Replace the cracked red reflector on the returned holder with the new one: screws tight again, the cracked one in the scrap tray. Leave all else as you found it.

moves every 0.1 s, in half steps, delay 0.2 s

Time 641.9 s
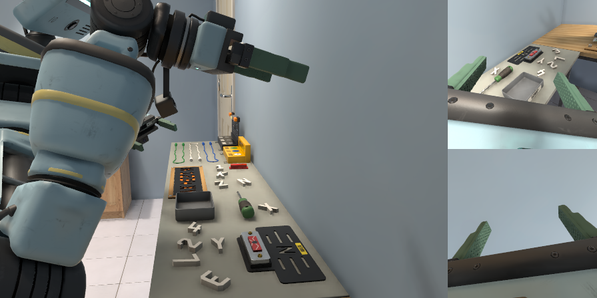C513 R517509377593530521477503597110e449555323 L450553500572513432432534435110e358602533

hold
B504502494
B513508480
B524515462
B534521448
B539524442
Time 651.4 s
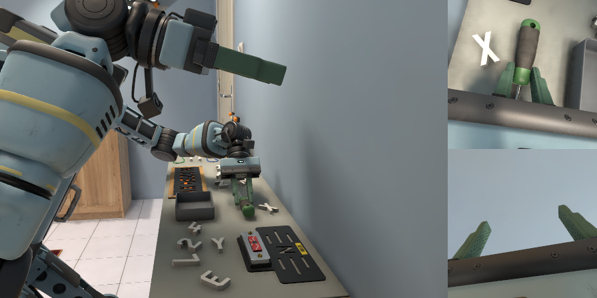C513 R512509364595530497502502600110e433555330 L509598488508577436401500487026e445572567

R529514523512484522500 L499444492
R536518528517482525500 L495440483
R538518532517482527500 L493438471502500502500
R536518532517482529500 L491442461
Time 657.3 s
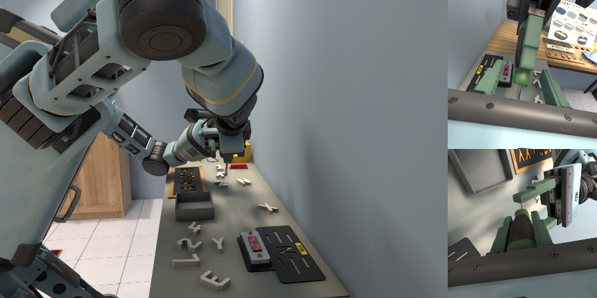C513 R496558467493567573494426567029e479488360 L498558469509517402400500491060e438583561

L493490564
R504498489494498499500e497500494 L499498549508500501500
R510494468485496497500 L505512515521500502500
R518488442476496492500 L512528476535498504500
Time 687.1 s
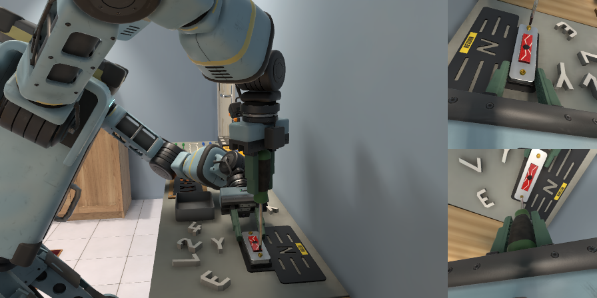C513 R511562412500600500581500559029e467477357 L510599436513550414401501486041e450579537

R500516500500522502500e509514496
R500514500
hold
hold
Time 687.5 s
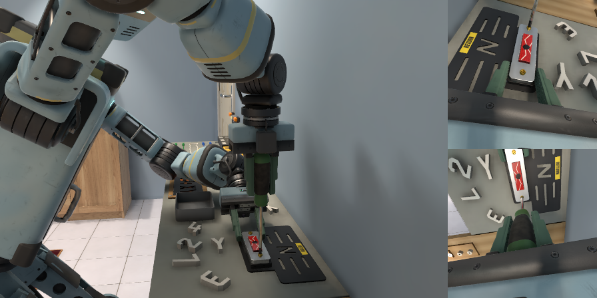C513 R512564412500600500599500516029e467475359 L510599437513550414401501486041e450579537

R500508500500454498500
R498508498500410498500
R498508498500396500500
R498508498500394500500e506534477
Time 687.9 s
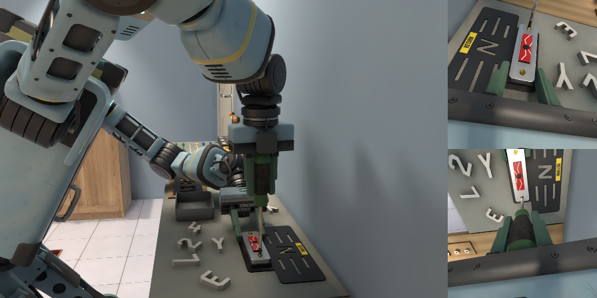C513 R511564412500600499596500528029e468476359 L510599437513550414401501486041e450579537

R498508498500394498500
R497508496500394498500
R499508496500394500500
R499508496500392500500
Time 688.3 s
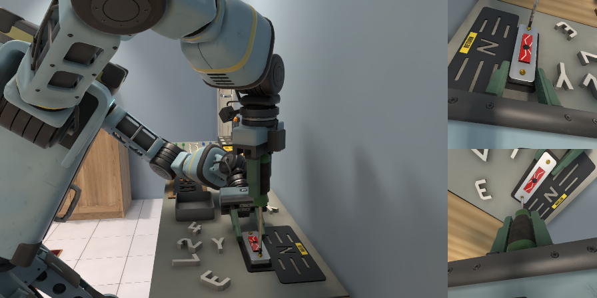C513 R511564412500600499548500588029e469481354 L510599437513550414401501486041e450579537

R499508496500392498500e503528485
R499508496500394498500e503528485
R499508496500394500500e504524487
R502508498498394500500e504520491
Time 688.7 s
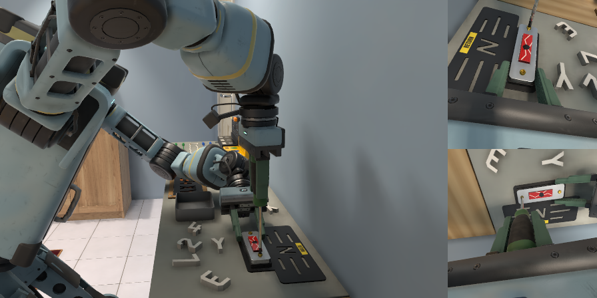C513 R511564412500600500470500595029e469486351 L510599437513550414401501486041e450579537

R502508498498394498500
R501508496500394500500
R501508496500392500500
R502508498500392500500
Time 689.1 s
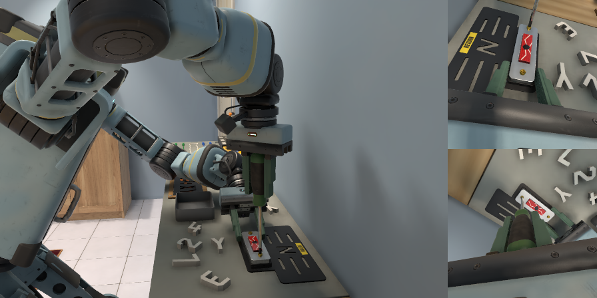C513 R511564411500600499411500546029e470490349 L510599437513550414401501485041e450579537

R502508498498394500500
R502508498500394500500e505522493
R502508498500394500500e505522493
R502508500500394500500e503514495
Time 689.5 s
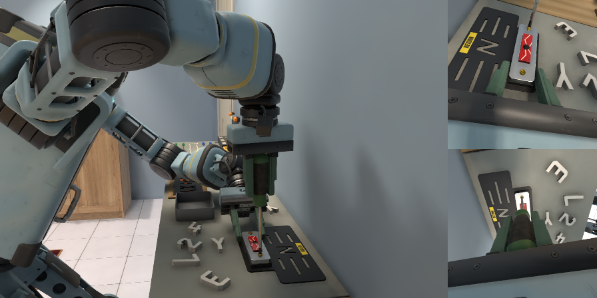C513 R511564411500600500405500469029e470492348 L510599437513550414401501485041e450579537

R502508500498394500500e506516497
R502508500498392500500e506514499
R502508500500392500500
R500508500500400498500
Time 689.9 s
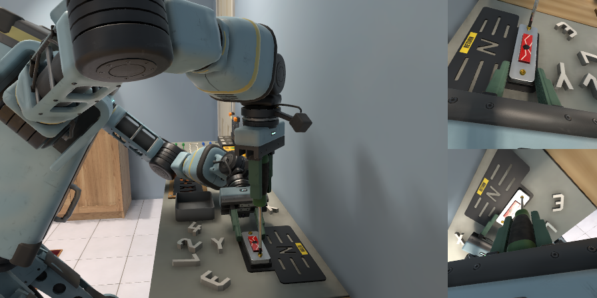C513 R512564411500600500456500410029e471495347 L510599437513550414401501485041e450579537

R500498500498438498500
R500490500498484500500
R500488498500538502500
R498494498500582500500
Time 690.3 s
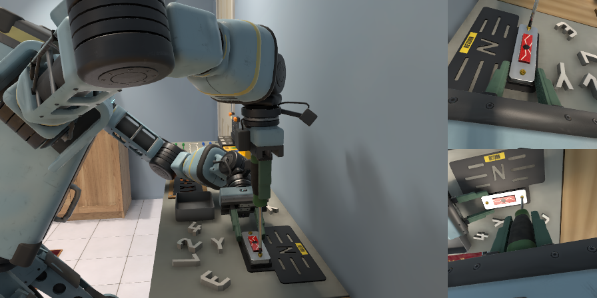C513 R512564411500600500520500402029e471496347 L510599436513550414401501486041e450579537

R498498498500602500500e498496500
R498500498502604500500
R498500498502604502500
R498500500502604502500
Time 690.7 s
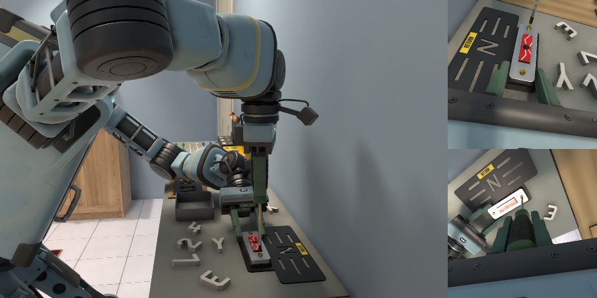C513 R512562411500600499470499405029e470495347 L510599436513550414401501486041e450579537

R498500500502604500500
R498500500500604500500e498492502
R498498500502604502500
R498500502502604502500
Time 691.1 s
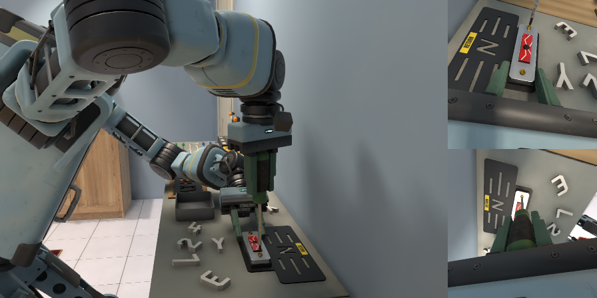C513 R511562411500600500411500455029e469492348 L510599436513550414401501486041e450579537

R498500502500604500500
R498498502500604500500
R498500502502604502500
R500500502502604502500e499488506
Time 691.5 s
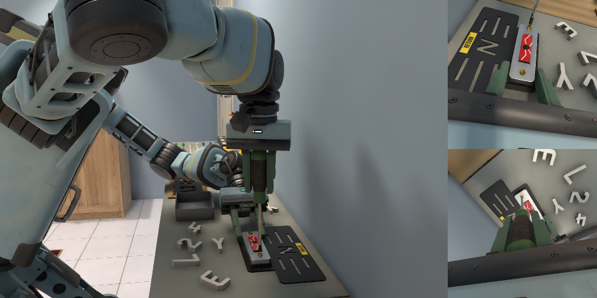C513 R511562411500600500405500532029e469489349 L510599436513550414401501486041e450579537

R500500502500604500500
R501498504500604500500
R501498504502606502500
R500500502502606502500e498484511
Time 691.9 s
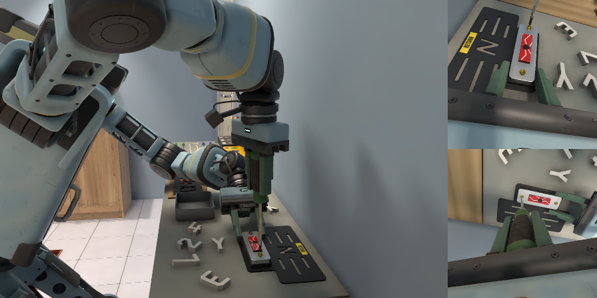C513 R511562411500600500457500590029e468486351 L510599436513550414401501486041e450579537

R502500502500604500500
R502500502500604500500
R502498502502604500500
R502500500502604502500
